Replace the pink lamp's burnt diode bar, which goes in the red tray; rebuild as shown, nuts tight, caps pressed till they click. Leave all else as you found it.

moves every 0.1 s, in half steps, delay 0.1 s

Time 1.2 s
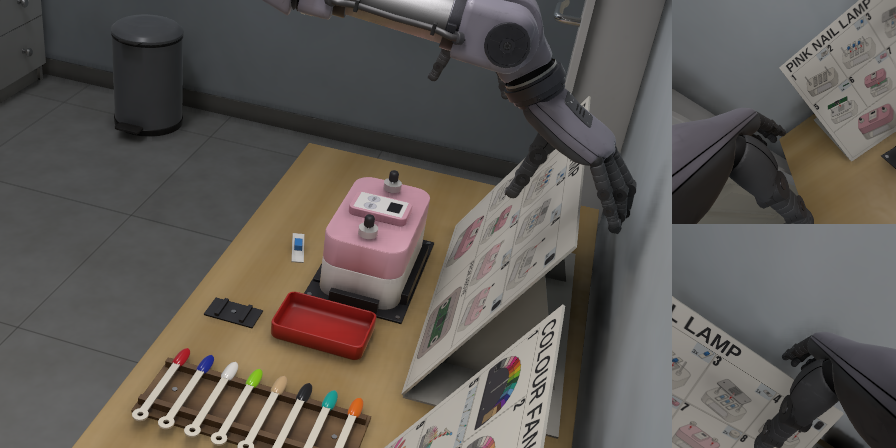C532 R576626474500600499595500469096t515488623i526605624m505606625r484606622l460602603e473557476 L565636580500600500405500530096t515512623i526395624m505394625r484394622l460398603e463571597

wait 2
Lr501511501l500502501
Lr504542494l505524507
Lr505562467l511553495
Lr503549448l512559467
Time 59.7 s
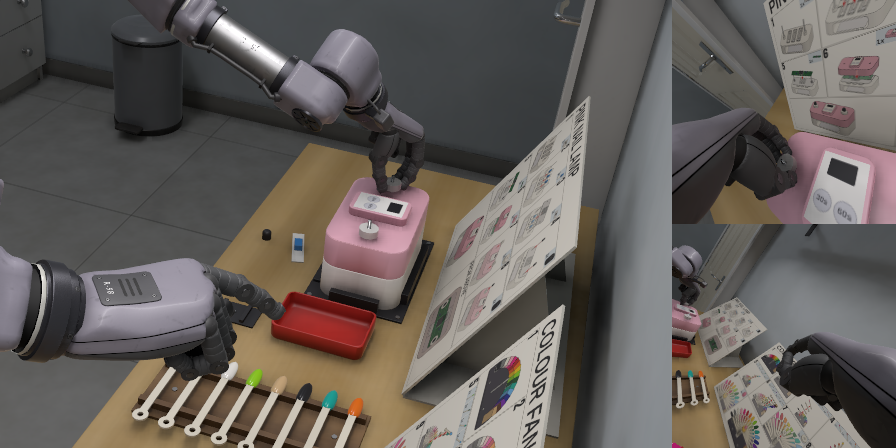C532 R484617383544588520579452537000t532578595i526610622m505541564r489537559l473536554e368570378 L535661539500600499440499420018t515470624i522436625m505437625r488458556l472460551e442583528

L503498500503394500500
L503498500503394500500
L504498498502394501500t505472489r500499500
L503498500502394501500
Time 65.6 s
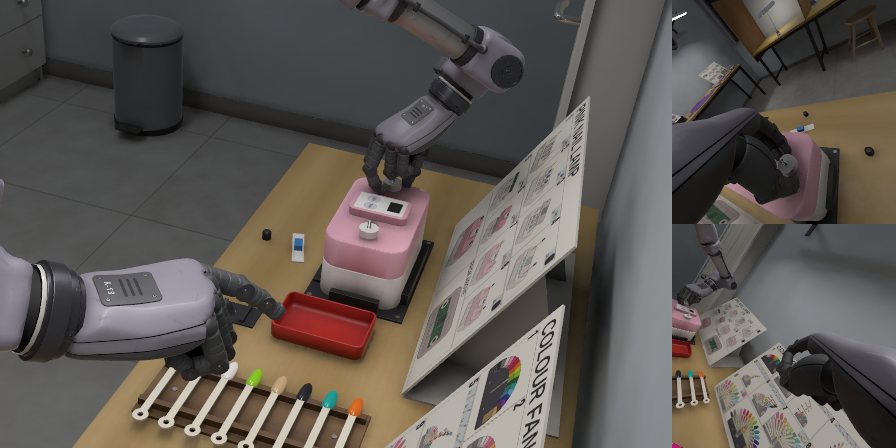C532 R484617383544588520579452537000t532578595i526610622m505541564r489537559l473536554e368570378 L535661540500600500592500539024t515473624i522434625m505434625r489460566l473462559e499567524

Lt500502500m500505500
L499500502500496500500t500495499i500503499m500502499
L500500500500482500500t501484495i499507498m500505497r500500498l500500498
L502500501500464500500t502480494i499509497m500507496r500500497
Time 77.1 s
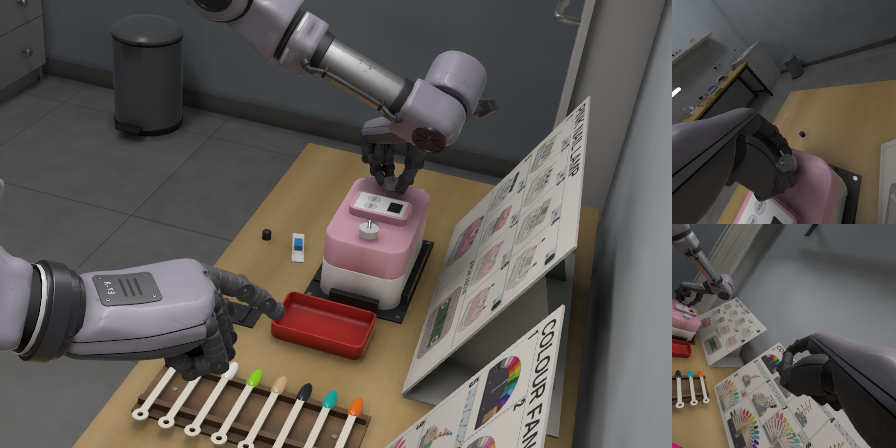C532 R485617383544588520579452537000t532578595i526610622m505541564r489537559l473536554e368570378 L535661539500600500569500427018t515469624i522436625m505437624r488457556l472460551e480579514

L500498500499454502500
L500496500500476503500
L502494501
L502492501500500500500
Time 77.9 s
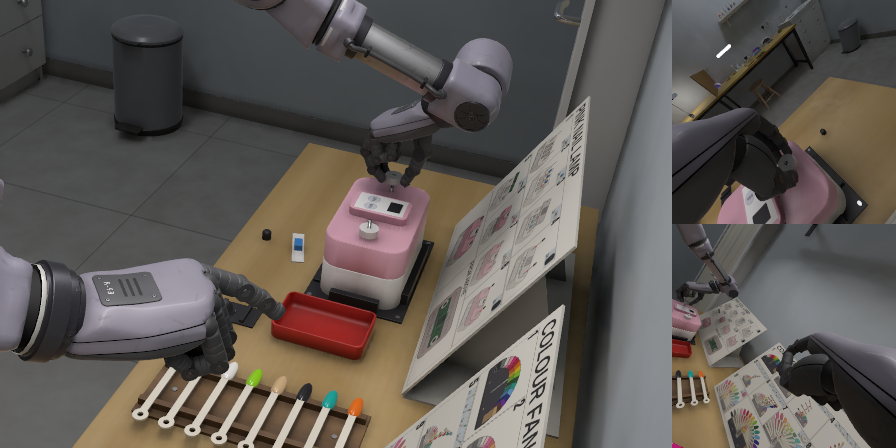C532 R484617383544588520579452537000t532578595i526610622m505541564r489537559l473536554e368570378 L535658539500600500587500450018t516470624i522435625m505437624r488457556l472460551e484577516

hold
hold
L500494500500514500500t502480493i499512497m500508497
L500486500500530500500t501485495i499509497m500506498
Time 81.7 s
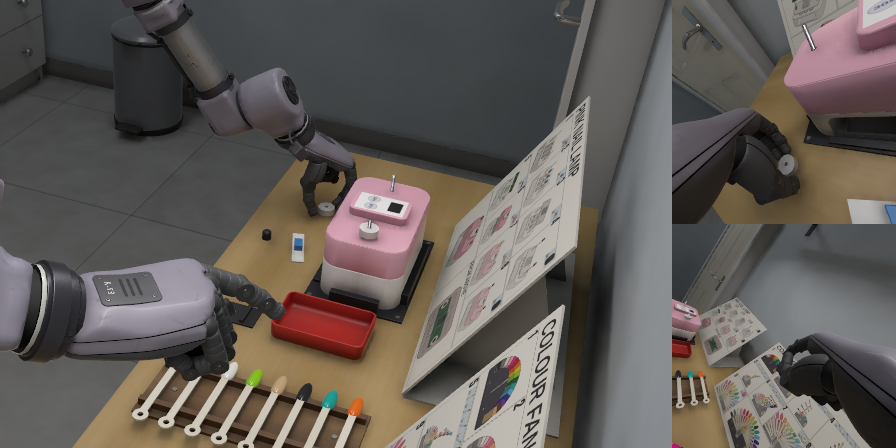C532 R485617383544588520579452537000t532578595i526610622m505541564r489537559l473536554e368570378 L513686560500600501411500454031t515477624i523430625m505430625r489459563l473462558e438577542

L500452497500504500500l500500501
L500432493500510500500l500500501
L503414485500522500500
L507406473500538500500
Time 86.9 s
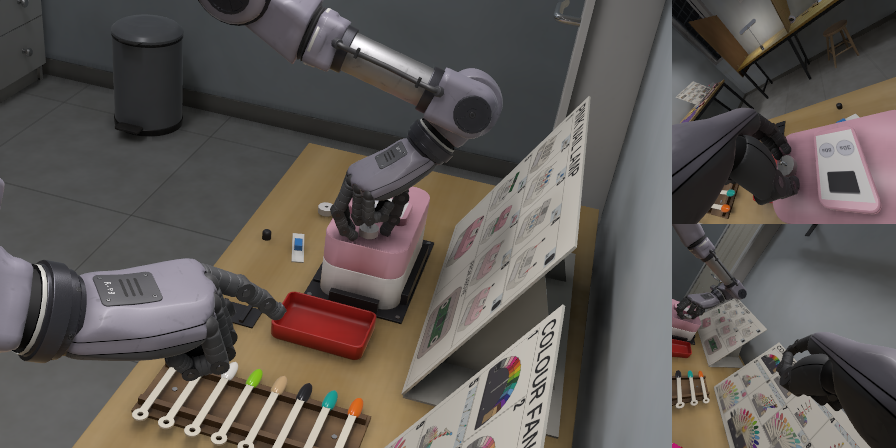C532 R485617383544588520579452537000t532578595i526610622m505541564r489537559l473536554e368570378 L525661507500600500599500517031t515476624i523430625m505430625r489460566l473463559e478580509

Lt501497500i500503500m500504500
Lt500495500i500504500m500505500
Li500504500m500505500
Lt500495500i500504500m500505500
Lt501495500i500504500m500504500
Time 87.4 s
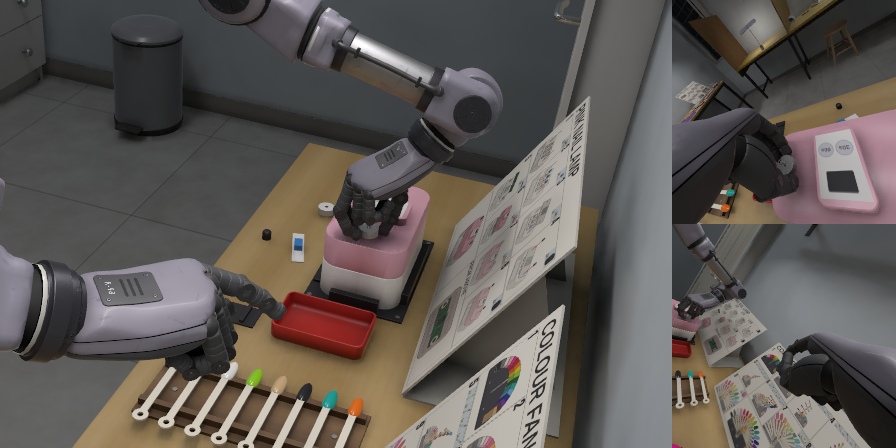C532 R485617383544588520579452537000t532578595i526610622m505541564r489537559l473536554e368570378 L525661507500600500599500517022t514473625i522435626m505436626r489460566l473463559e478580509

Li500504500m500500499
Lt501490498i500504499m500505498r500500499l500500499
Lt502480493i499509497m500510496r500500497l500500498
Lt503472489i499513495m500514494l500500497
Lr500500497
Lt504472490i499513496m500515494r500500497l500500498
Ll500500498
L500502500500498500500r500500497l500500498
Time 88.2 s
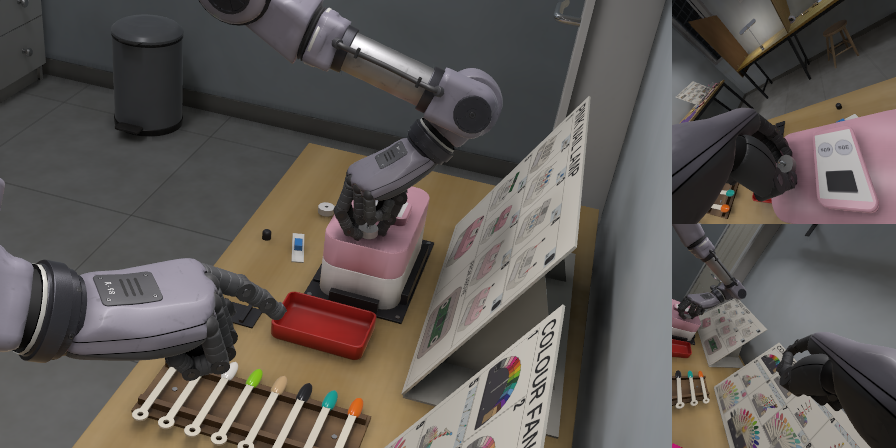C532 R485617383544588520579452537000t532578595i526610622m505541564r489537559l473536554e368570378 L525662508500600500599500517018t514470624i522437625m505437625r489460561l473463556e478580509

hold
L500502500500490500500r500499497l500499498
L500502500500474500500
L500502500500452500500
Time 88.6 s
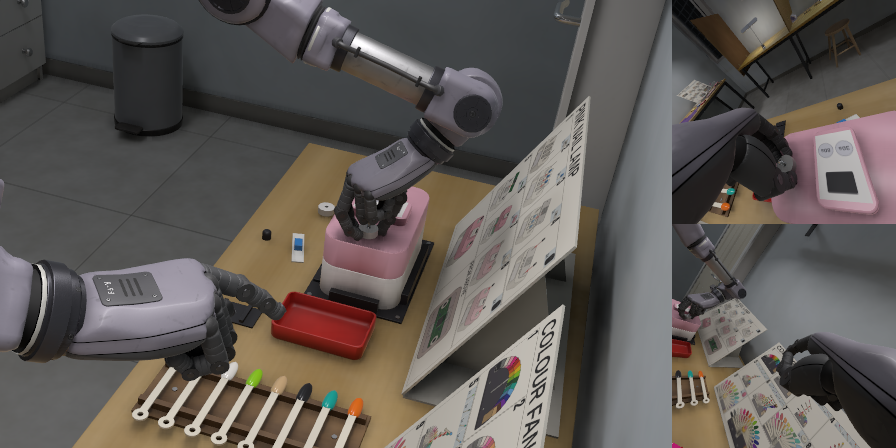C532 R484617383544588520579452537000t532578595i526610622m505541564r489537559l473536554e368570378 L525662508500600500596500526018t514470624i522437625m505436625r488459557l473462553e478580511

L498502499500428500500r500499499l500499498
L499502502500408500500
L498502503498398499500
L496502502498394499500r500499499l500499499
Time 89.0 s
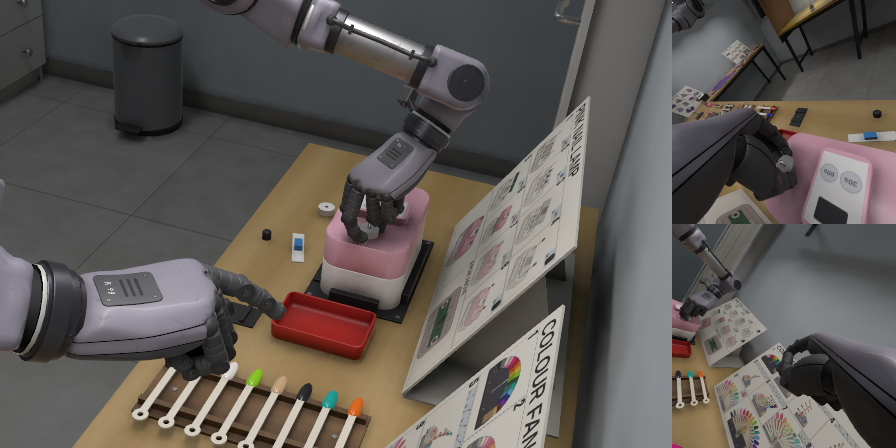C532 R485617383544588521579452537000t532578595i526610622m505541564r489537559l473536554e368569378 L525662507500600501563500577018t514470624i522437625m505436625r488458556l472461551e471581525

L497502500498392499500
L499502502500392500500
L497502500500392500500
L496502502500392497500
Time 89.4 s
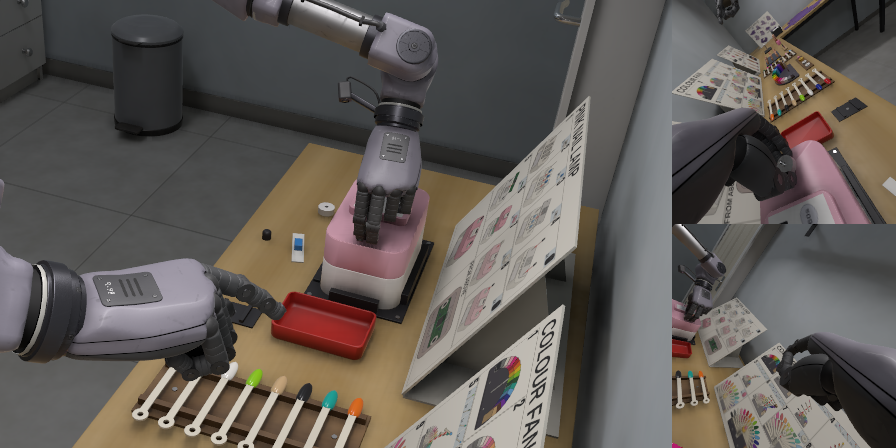C532 R484617383544588521579452537000t532578595i526610622m505541564r489537559l473536554e368569378 L524661507499600501499499600018t514470624i522437625m505436625r488457556l472460550e453579538

L496502502500392497500
L497502500501394498500
L499502502501398498500
L497502500501400498500
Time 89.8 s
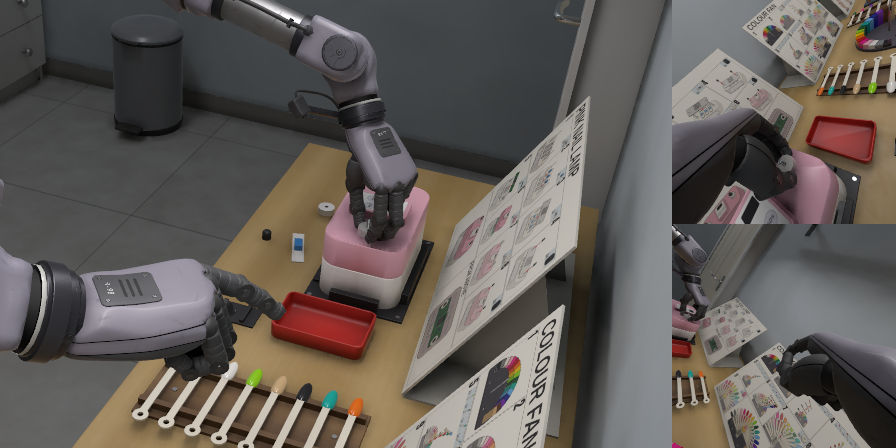C532 R484617382544588520579452537000t532578595i526610622m505541564r489537559l473536554e368570378 L524661507499600500422499562018t514470624i522437625m505437625r488457556l472460550e434580534

L497502500501408498500t504474490
L498502499501410498500
L498502499501410498500
L498502499503410500500
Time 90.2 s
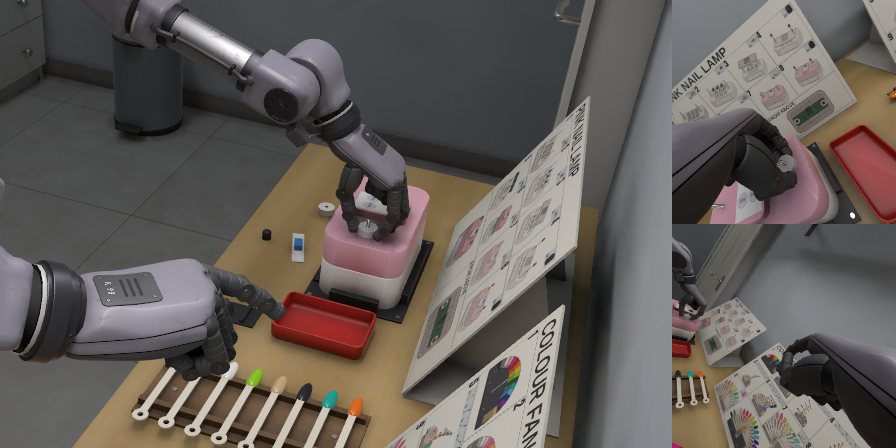C532 R485617383544588520579452537000t532578595i526610622m505541564r489537559l473536554e368570378 L524661507499600499400499499018t514470624i522437625m505437625r488457556l472460550e426582518

L498502499503406500500
L498502499503400500500
L498502499503396500500
L498502499502394501500
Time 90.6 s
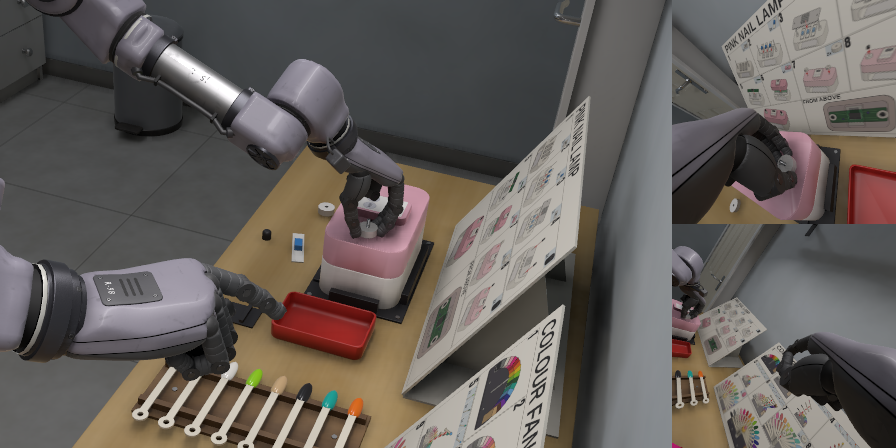C532 R485617383544588520579452537000t532578595i526610622m505541564r489537559l473536554e368570378 L525661507500600499420500440018t514470624i522437625m505437625r488457556l472460550e431584504

L500502500502394501500
L498502499502392501500
L498502499502394501500
L500502500500392503500
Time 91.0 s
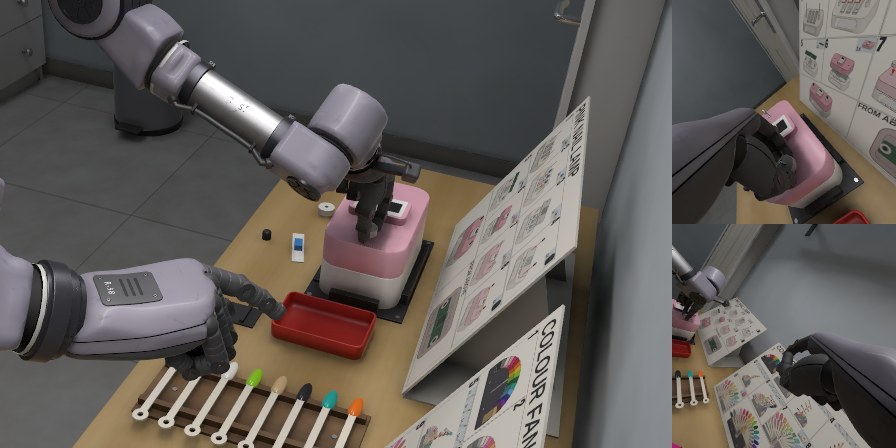C532 R485617383544588520579452537000t532578595i526610622m505541564r489537559l473536554e368570378 L525661507501600500496500400018t514470624i522437625m505437625r488457556l472460550e448585495

L498502499500398503500
L498500499500400503500
L498500499499418502500
L500502500499442502500
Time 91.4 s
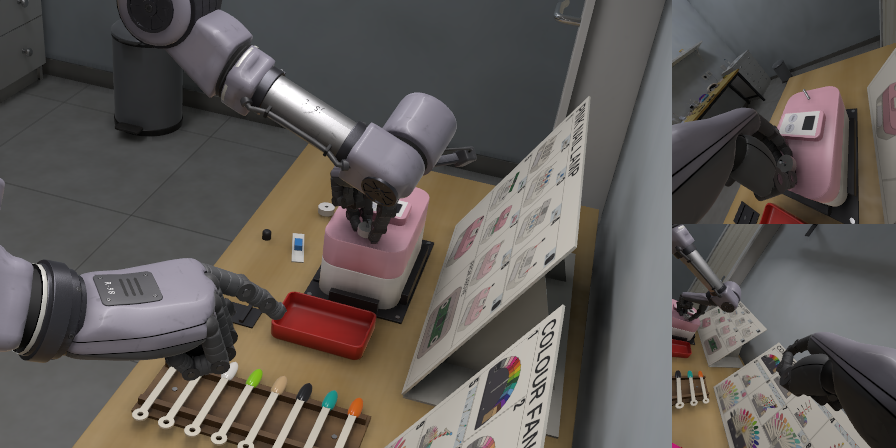C532 R485617383544588520579452537000t532578595i526610622m505541564r489537559l473536554e368570378 L525661507500600500557500418018t514470624i522437625m505437625r488457556l472460550e465584495

L498502499500466503500
hold
L498500499500496500500
hold
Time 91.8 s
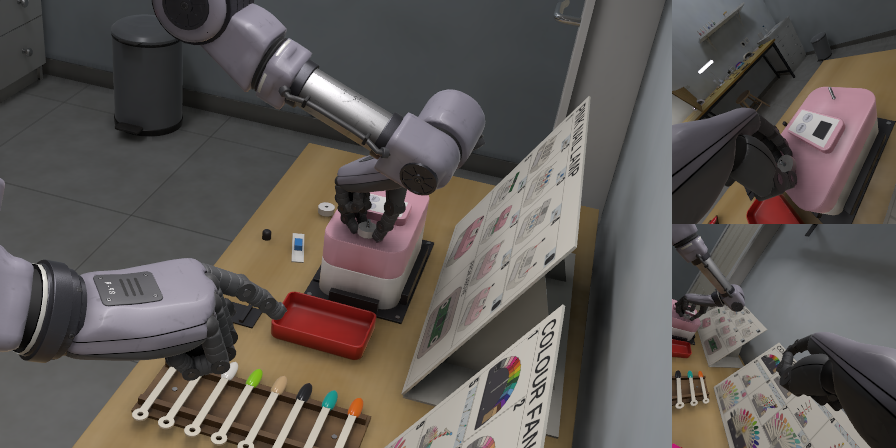C532 R485617383544588520579452537000t532578595i526610622m505541564r489537559l473536554e368570378 L525661507500600501573500431018t514470624i522437625m505437625r488457556l472460550e469583495

Lt505475491m500514494
Lt502488496i500506498m500507497
L500502500t499500500i500499500m500501500
Lt499500500m500499500
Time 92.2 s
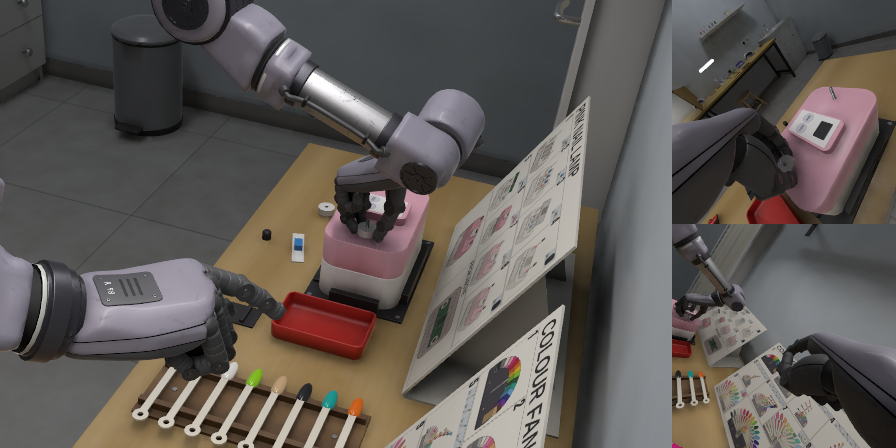C532 R484617383544588520579452537000t532578595i526610622m505541564r489537559l473536554e368570378 L525661507500600501573501431020t514472624i522436625m505436625r488457556l472460550e469583495

L501502498500502500500t500500499i500499500
L500502497500512500500t501500500i500499500m500499500
L498500499500528500500t500501500i500499500m500499500
L498500499500552500500t500505500i500495500m500495500r500500501l500500501
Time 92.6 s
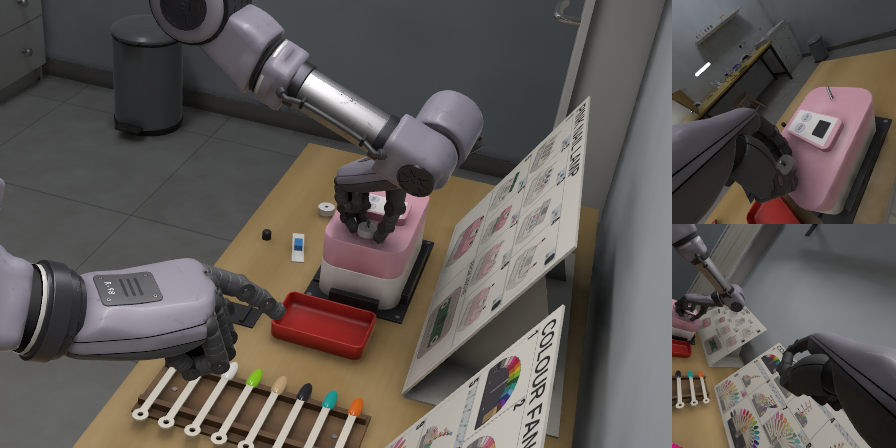C532 R485617383544588520579452537000t532578595i526610622m505541564r489537559l473536554e368570378 L525661507500600500561500421024t514474624i522434625m505434626r488457556l472460550e467583495

L500502500498574499500t500506500i501493500m500493500r500501505l500501504
L498502499498590499500t501504500i500495500m500495500r500503506l500501505
L498502499500600500500r500502507l500501505
L498502499500606500500m500499500r500501505l500501504
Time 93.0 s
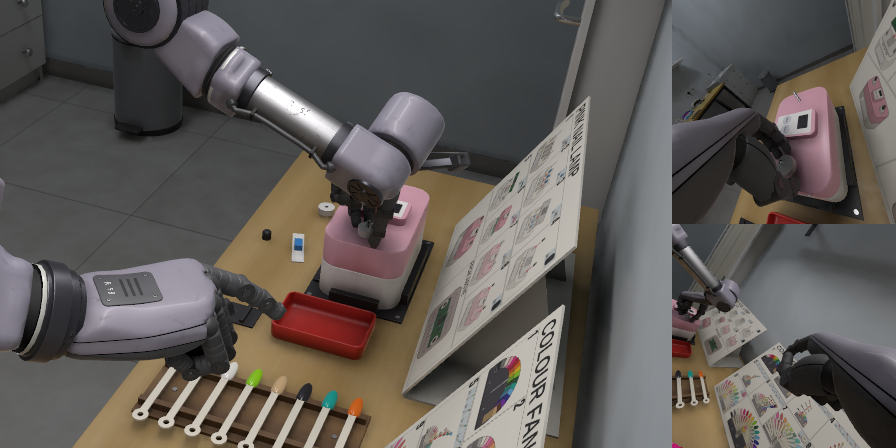C532 R484617383544588520579452537000t532578595i526610622m505541564r489537559l473536554e368570378 L525661507499600500498500400035t515478624i523428625m505428625r489460563l473461556e452585494

L498502499500606497500r500500504l500501504
L497502500500606497500
L497502500498608499500
L499502502498606499500t500499500m500499500
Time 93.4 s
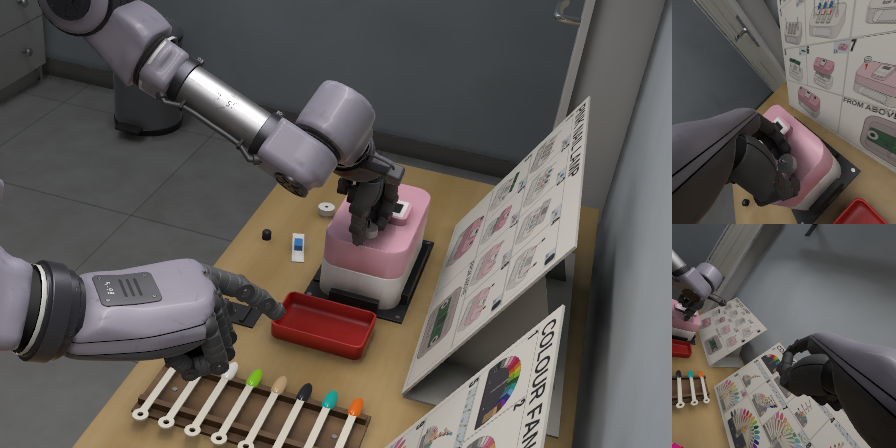C532 R484617383544588521579452537000t532578595i526610622m505541564r489537559l473536554e368570378 L524661507499600501434500425034t515478624i523428625m505429625r489460566l473462559e433585502

L497502500498606499500
L497502500498600499500i500501500
L497502500498596499500
L499502502497590500500
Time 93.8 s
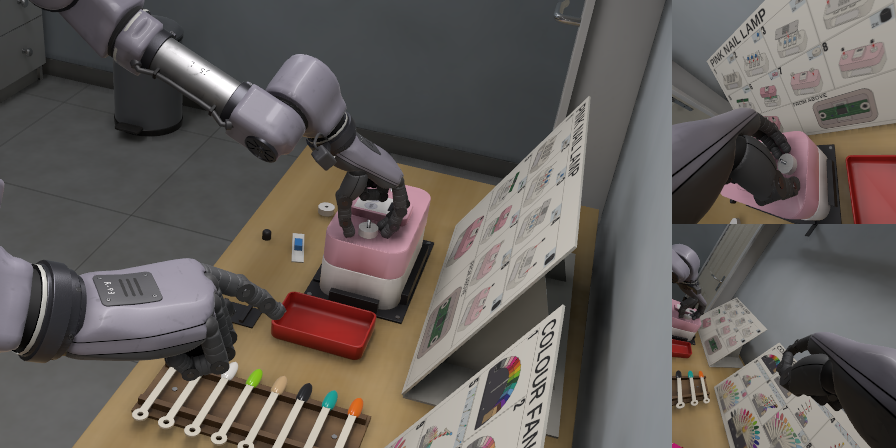C532 R485617383544588521579452537000t532578595i526610622m505541564r489537559l473536554e368570378 L524661507500600501400500491034t515478624i523429625m505428625r489460566l473462559e426583515

L499502502497586500500
L499502502497590500500
L497502500499592502500
L497502500499598502500
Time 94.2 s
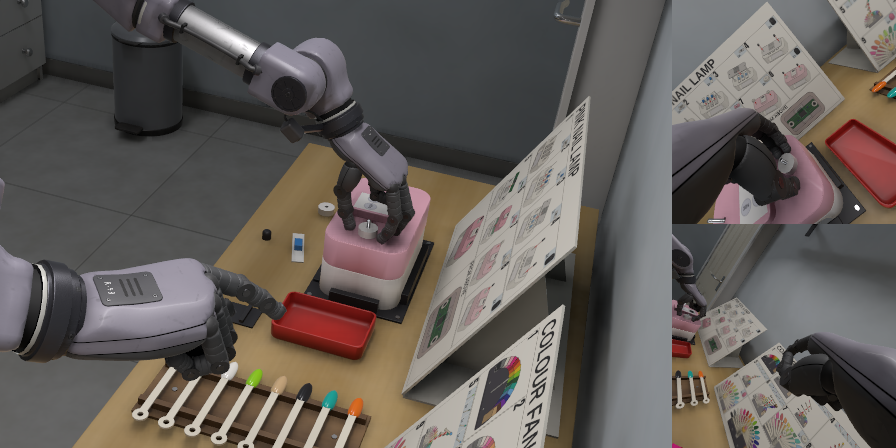C532 R485617383544588520579452537000t532578595i526610622m505541564r489537559l473536554e368570378 L524661507500600501416499554033t515477624i523429625m505428625r489460566l473462559e431581531

L499502502498602503500
L499502502498604503500i500499501
L499502502498606503500
L499502502498606503500
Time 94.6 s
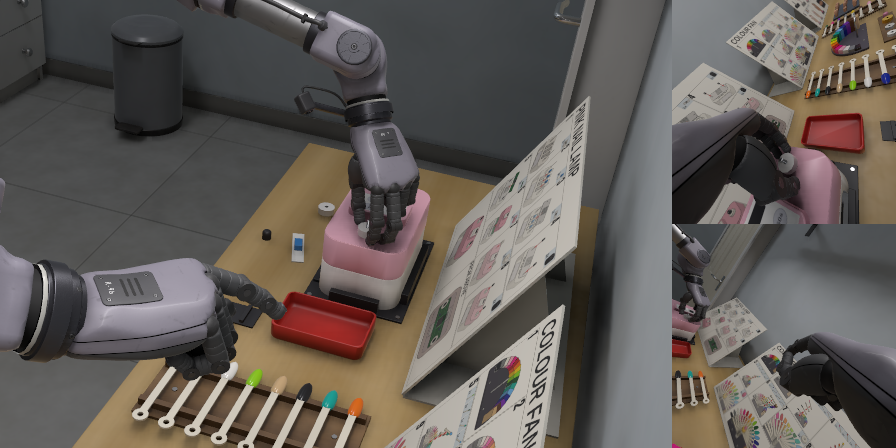C532 R485617383544588520579452537000t532578595i526610622m505541564r489537559l473536554e368570378 L525661508501600501478499597034t515477624i523429626m505428625r489460566l473462559e449579539

L497502500498606503500
L497502500500608503500
L500502500500606503500
L500502500500604503500
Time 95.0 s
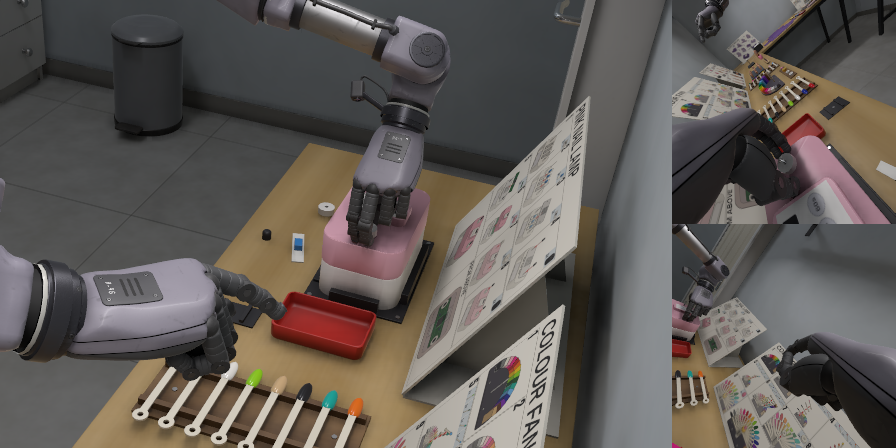C532 R485617383544588520579452537000t532578595i526610622m505541564r489537559l473536554e368570378 L525661508501600499562500579034t515477624i523428626m505428625r489460566l473462559e468581528

L500502500502602501500
L498502499503598502500i500500499
L498502499503580502500
L500502500502556501500
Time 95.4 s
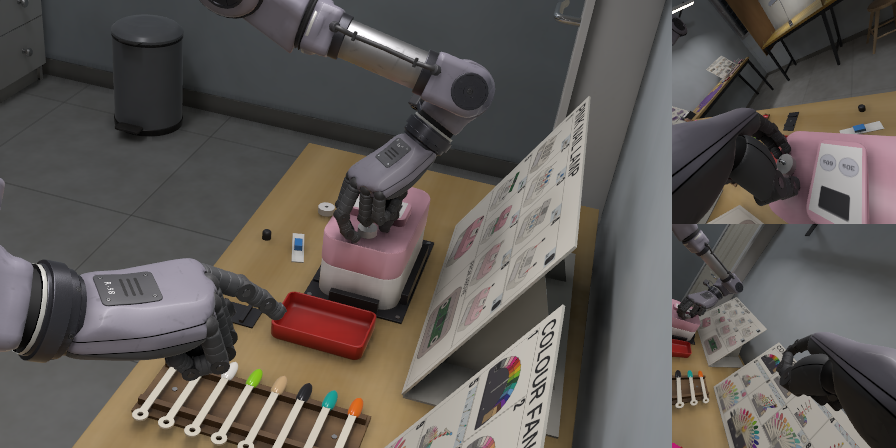C532 R485617383544588520579452537000t532578595i526610622m505541564r489537559l473536554e368570378 L525662507500600499596500527033t515477624i523428625m505428625r489460566l473462559e478580512

L500500500502532501500
hold
Lt500501500
hold
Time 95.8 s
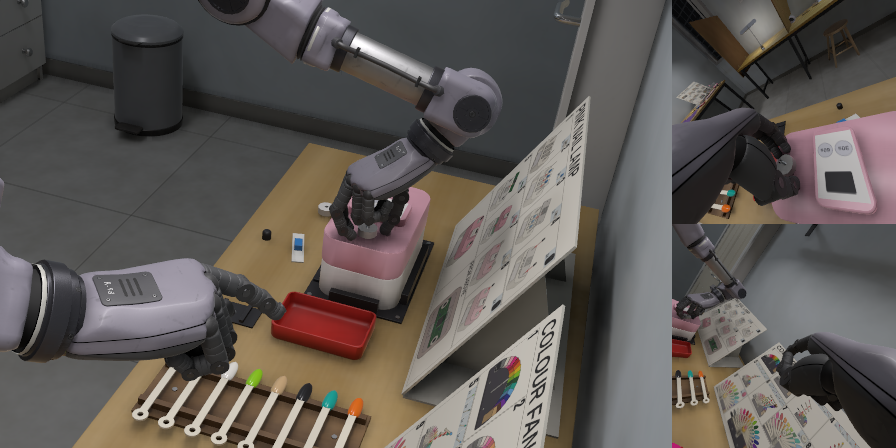C532 R484617383544588520579452537000t532578595i526610622m505541564r489537559l473536554e368570378 L525661507500600500598500517034t515477624i523428625m505428625r489460566l473462559e478580509

Li500499500
Lt500497500i500503500m500504500
Lt500493500i499506500m500507500
Lt500491500i499510500m500505500
Lt500497500i500504500m500505500
L500500500500498500500t500501500i500499500m500503500
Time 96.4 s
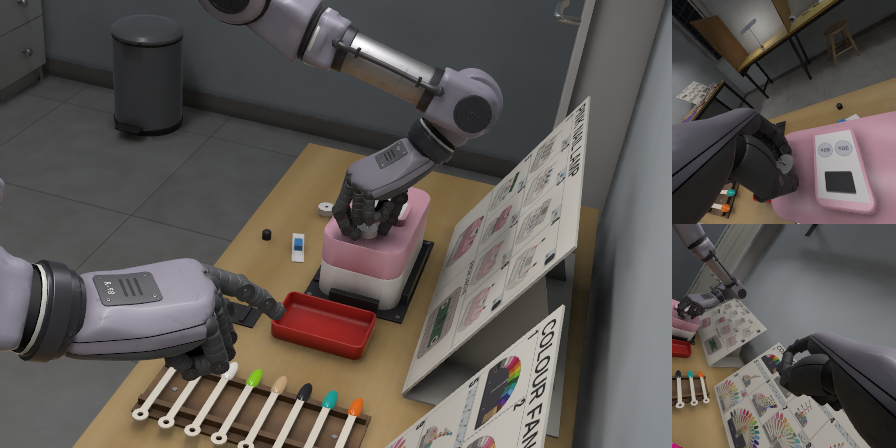C532 R484617383544588520579452537000t532578595i526610622m505541564r489537559l473536554e368570378 L525661507500600500598500517022t515472624i522434625m505434625r489460566l473462559e478580509

Lt501490497i500504499m500505498r500500499l500500499
L502502501500486500500t502479493i499510497m500509496r500500497l500500497
L500500500500470500500t502477492i499511497m500510495
L499500502500448500500t502478492m500511495r500500497l500500498
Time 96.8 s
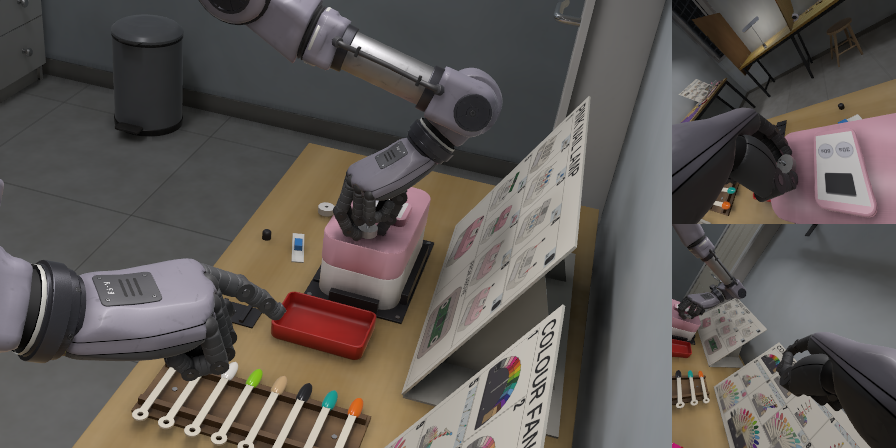C532 R484617383544588520579452537000t532578595i526610622m505541564r489537559l473536554e368570378 L525662508500600500597500525019t515470623i522435625m505435625r489460564l473462557e478580511

L499500502500424500500t503478492i499511497m500512495r500500497l500500498
L499500502501408498500t503476491i499511496l500500498
L497500500498400499500m500513495r500500497l500500498
L497500500498394499500l500499498
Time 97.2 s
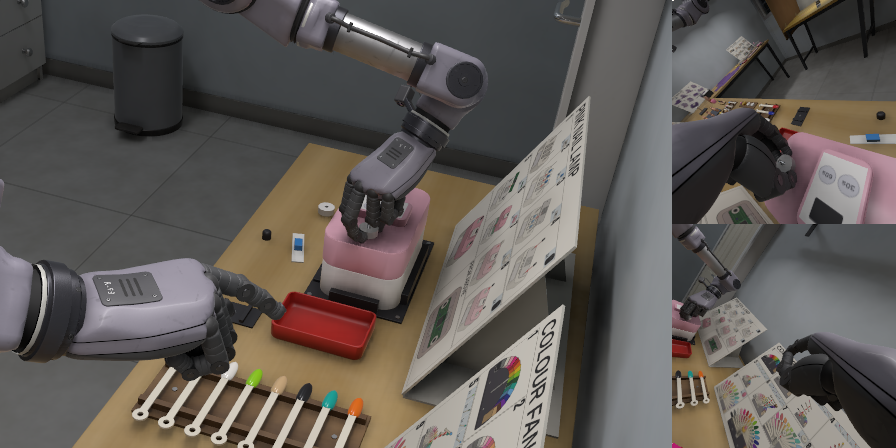C532 R485617383544588521579452537000t532578595i526610622m505541564r489537559l473536554e368569378 L525662508500600501567499574018t515469623i522436625m505435625r489460561l473462555e470581526

L497500500498392499500t504476491r500499497l500499498
L497500500498392499500
L497500500498392499500r500499498l500499498
L498500499500396497500
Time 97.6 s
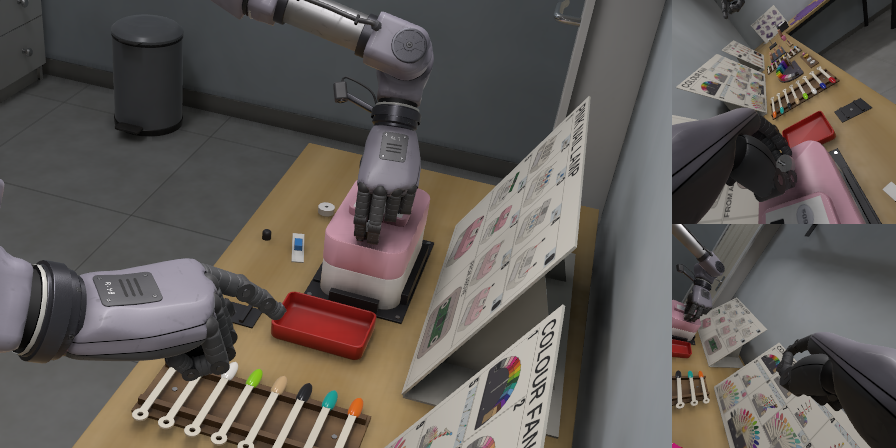C532 R484617383544588521579452537000t532578595i526610622m505541564r489537559l473536554e368569378 L524662507499600501484499599018t515469623i522436624m505435625r488459557l472461552e451579539

L498500499500394497500
L500500500501396498500r500498499l500499499
L500500500501398498500
L500500500502404497500
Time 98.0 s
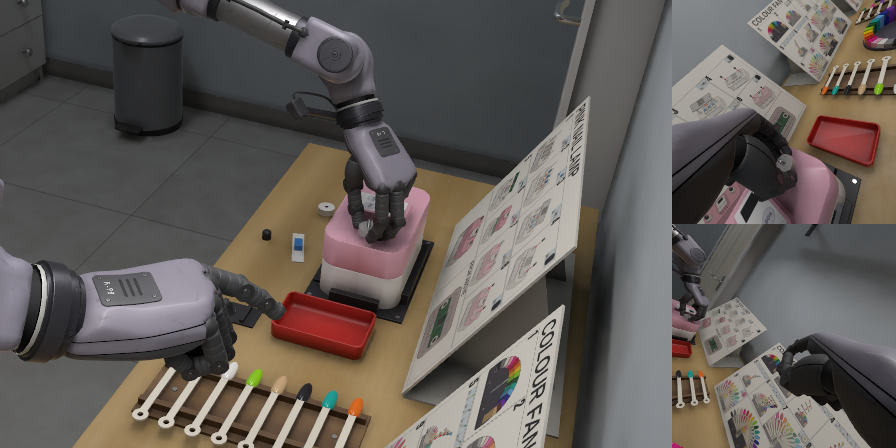C532 R484617382544588520579452537000t532578595i526610622m505541564r489537559l473536554e368570378 L524662507498600500419499558018t516469623i522436624m505435625r488457556l472460551e433580533

L500500500502410497500
L500500500502412497500
L500500500503410500500
L500500500503412500500
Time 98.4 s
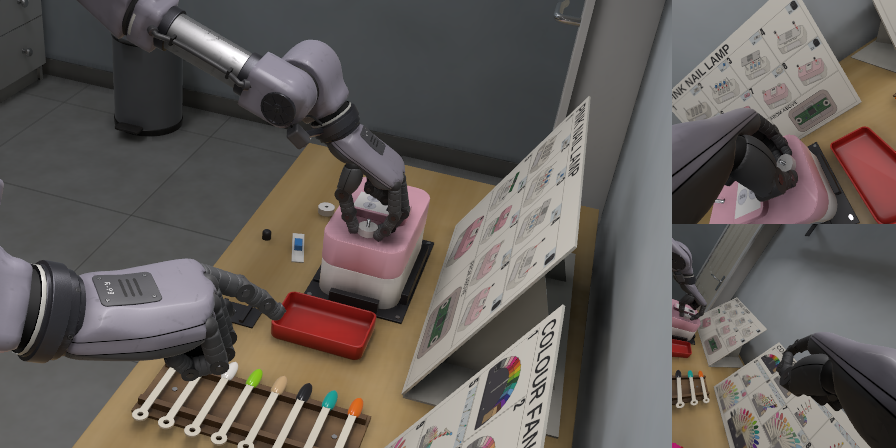C532 R484617382544588520579452537000t532578595i526610622m505541564r489537559l473536554e368570378 L524661507499600499400499504018t516469623i522436624m505435625r488457556l472459551e426582518

L500500500503406500500
L500500500503400500500
L500500500503396500500
L500500500503394500500
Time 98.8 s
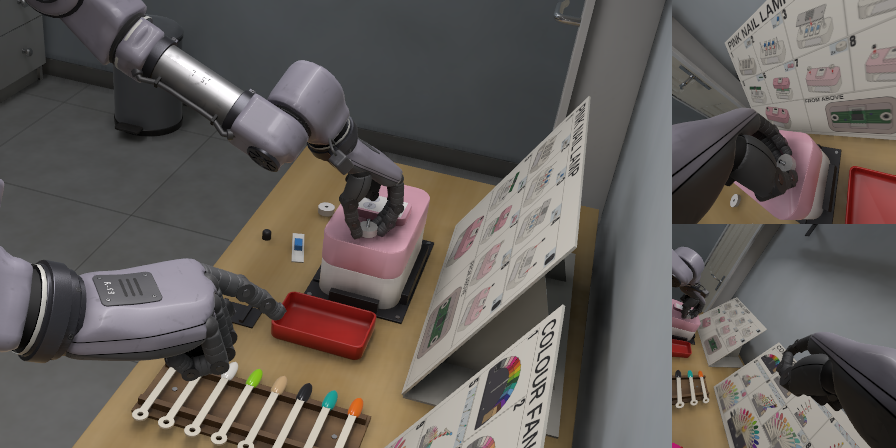C532 R485617383544588520579452537000t532578595i526610622m505541564r489537559l473536554e368570378 L524661507500600499422499437018t516469623i522436624m505436625r488457556l472459551e431584504

L500500500502392501500
L500500500500394503500
L500500500500394503500t501476491
L500500500500396503500
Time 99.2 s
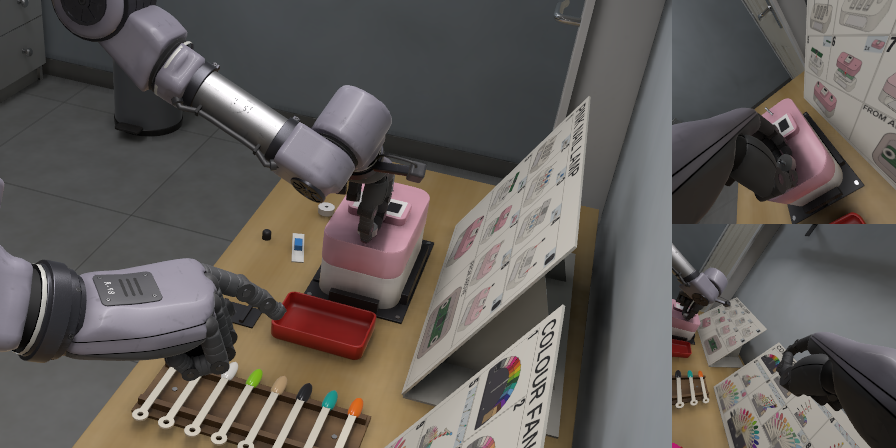C532 R485617383544588520579452537000t532578595i526610622m505541564r489537559l473536554e368570378 L525661507501600500491500400018t516469623i522436624m505435625r488457556l472459551e449585495

L499500502500400503500
L499500502500406503500
L498500499499424502500
L498500499499446502500
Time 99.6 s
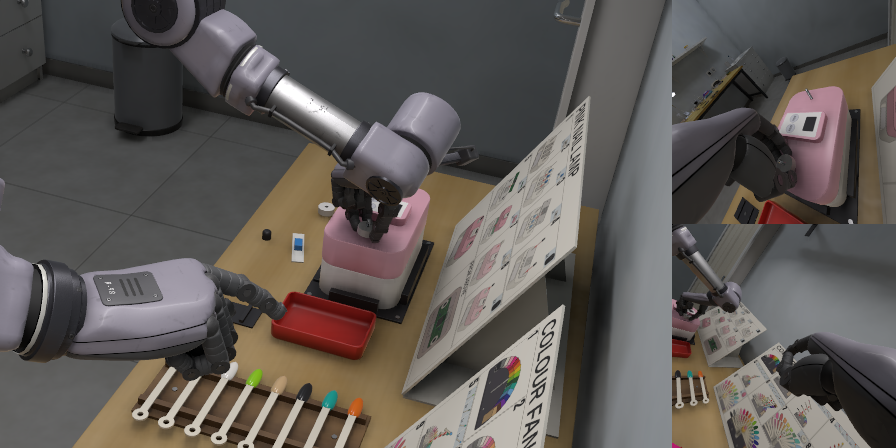C532 R485617383544588520579452537000t532578595i526610622m505541564r489537559l473536554e368570378 L525661507500600500559500419018t514469623i522436624m505435625r488457556l472459551e466583495

L498500499499470502500
hold
hold
L497500500500502500500t503480493i499509497m500511495
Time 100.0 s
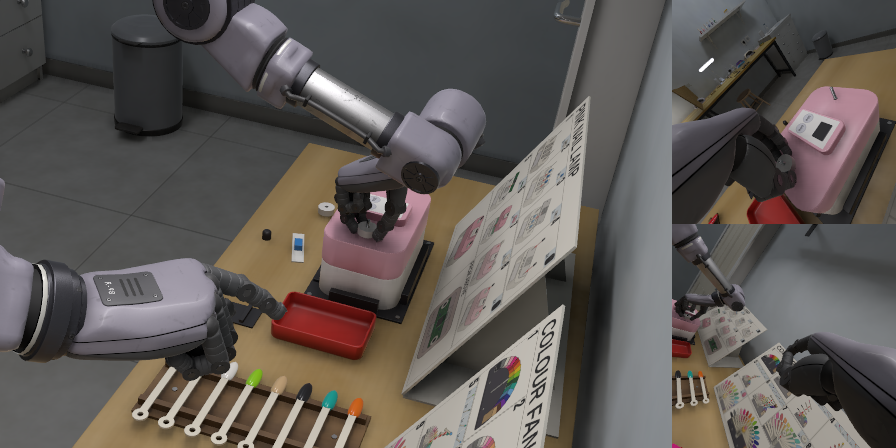C532 R485617383544588520579452537000t532578595i526610622m505541564r489537559l473536554e368570378 L525661507500600500573500432018t514469623i522436624m505435625r488457556l472459551e469583495

Lt501491498i500504499m500505498
L498500499500502500500t500500499i500499500m500499500
L498500499500504500500t500500499
L498500499500518500500t500500499i500499500m500499500
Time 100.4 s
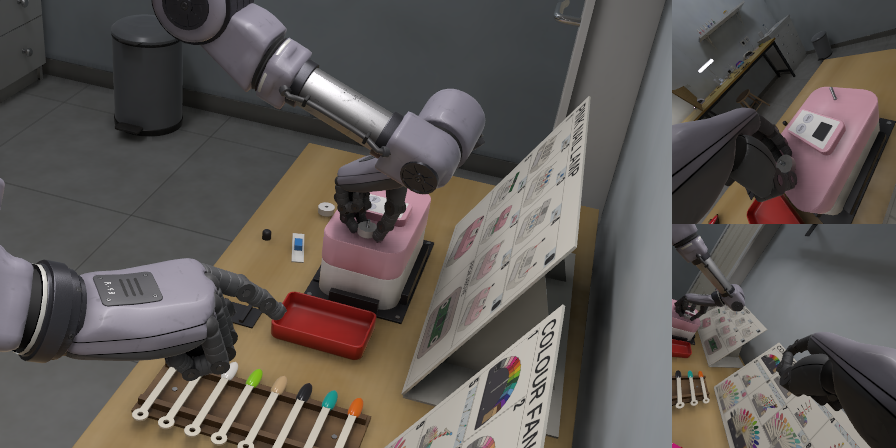C532 R485617383544588520579452537000t532578595i526610622m505541564r489537559l473536554e368570378 L525661507500600500572500431022t514471623i522435625m505434625r488457556l472459551e469583495

L500500500500536500500i500499500m500499500
L500500500500560500500t500501500i500498500m500498500
L498500499500582500500t500505501i500495500m500496500r500501502l500501502
L497502498500596500500t500506501m500496500r500502506l501502505
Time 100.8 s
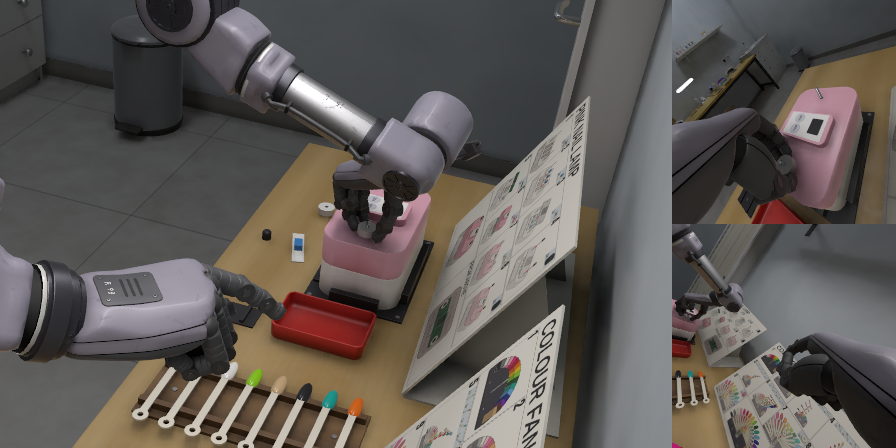C532 R485617383544588520579452537000t532578595i526610622m505541564r489537559l473536554e368570378 L525661507499600500537500407027t514474623i522432625m505432625r488457556l472460551e459584494

L498502499500602497500t501504501r500503507l501503505
L500500500500606497500i500499501r500502506l500502505
L497500500501610498500r500501504l500501504
L497500500500606497500r500500503l500500503
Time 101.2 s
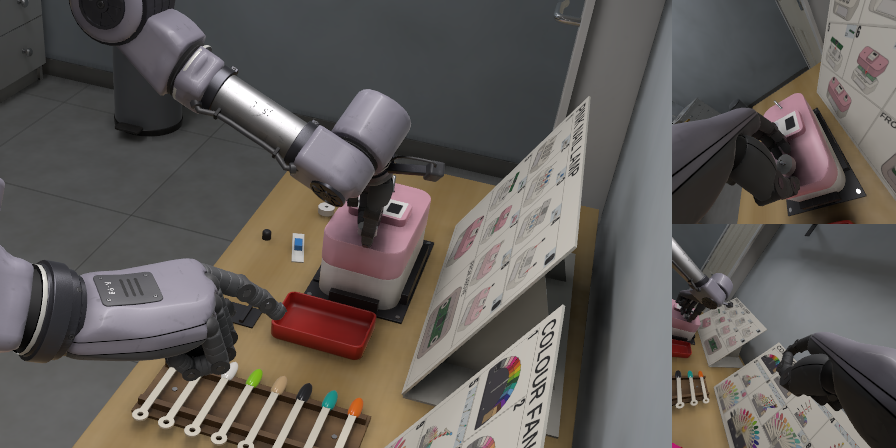C532 R484617383544588521579452537000t532578595i526610622m505541564r489537559l473536554e368570378 L524661507499600500461500408033t515478624i523428625m505430625r489460564l473463558e440585498

L499500502498606499500
L499500502498606499500m500498501
L500502500498604499500
L499500502498602499500m500499500
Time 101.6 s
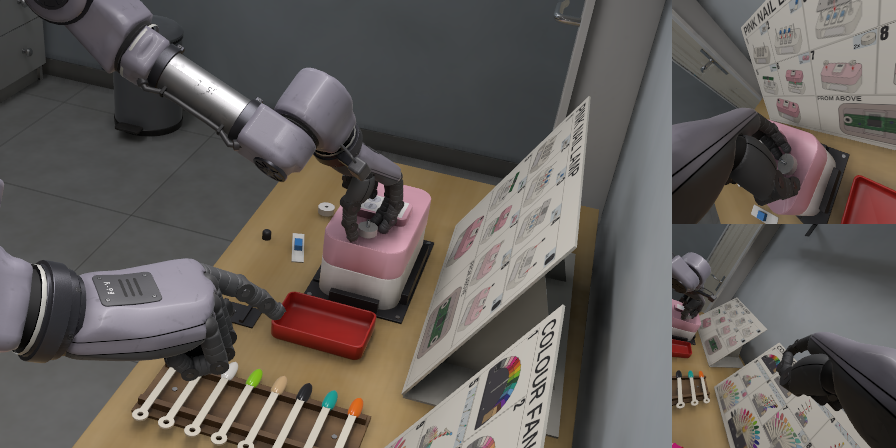C532 R485617383544588521579452537000t532578595i526610622m505541564r489537559l473536554e368569378 L524661507499600501411499454034t515478624i523429626m505429626r489460566l473463559e427583510

L497500500498594499500
L497500500498590499500
L499502502497586500500
L502502501497590500500m500501500
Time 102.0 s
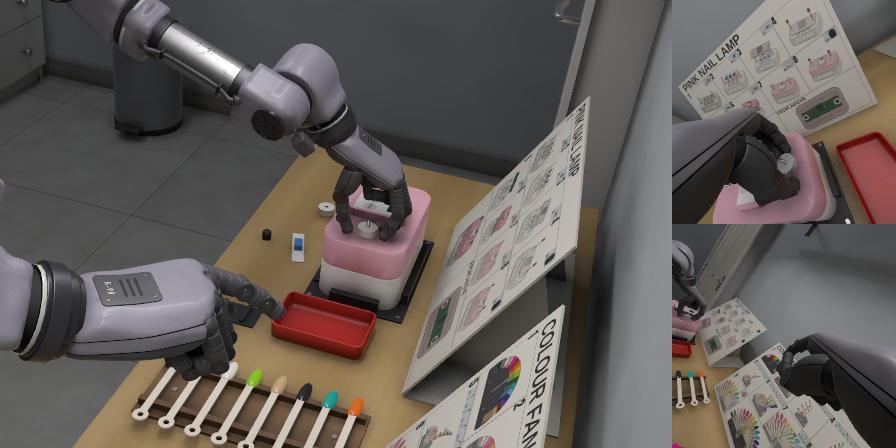C532 R485617383544588521579452537000t532578595i526610622m505541564r489537559l473536554e368569378 L524661507500600501404499528034t515478624i523429626m505428625r489460566l473463559e428581524

L500500500497596500500
L497500500499598502500
L499502502499604502500
L502502501498606503500
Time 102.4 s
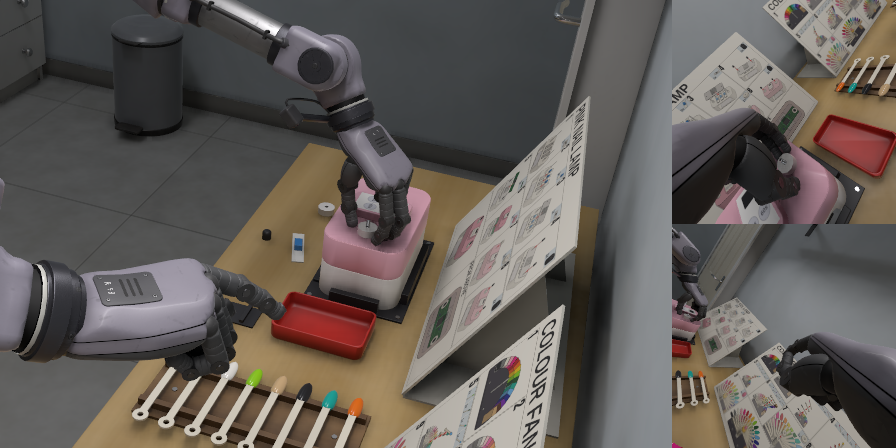C532 R485617383544588520579452537000t532578595i526610622m505541564r489537559l473536554e368570378 L524661507500600502448499585033t515478624i523429625m505429625r489460566l473463559e441579538

L502500501498606503500i500499500
L500500500499608502500
L502500501499608502500
L502500501499606502500
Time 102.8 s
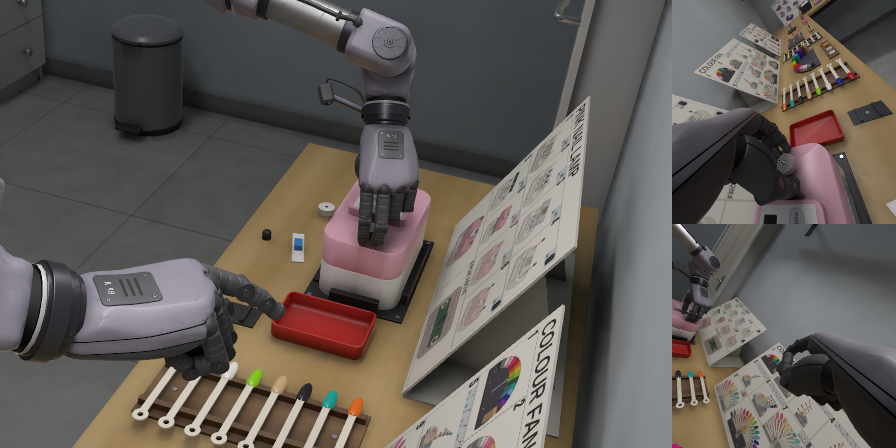C532 R485617383544588520579452537000t532578595i526610622m505541564r489537559l473536554e368570378 L524661508501600501514499599034t515478624i523428625m505429625r489460566l473463559e460580534

L502500501500608503500
L501500498500606503500
L502500497500602503500i500501500
L501500498502590501500
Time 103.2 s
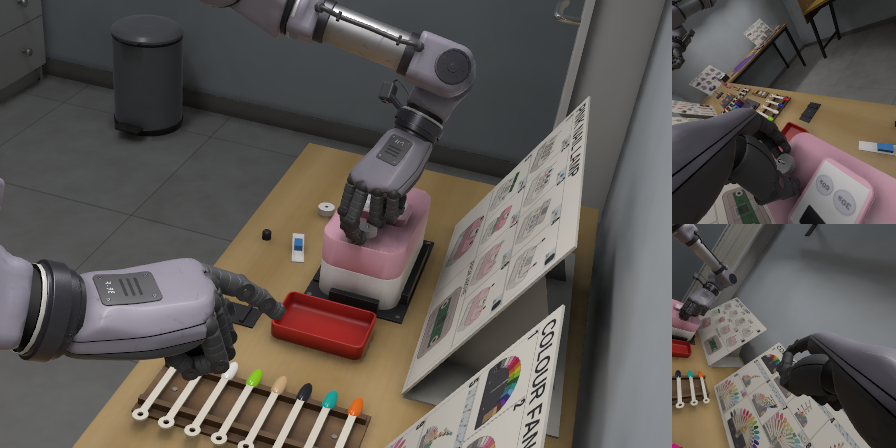C532 R485617383544588520579452537000t532578595i526610622m505541564r489537559l473536554e368570378 L525661508500600499586500552034t515478624i523428625m505429625r489460566l473463559e475581518

L501500498502568501500
L501500498502546501500
L500500500503524500500
hold
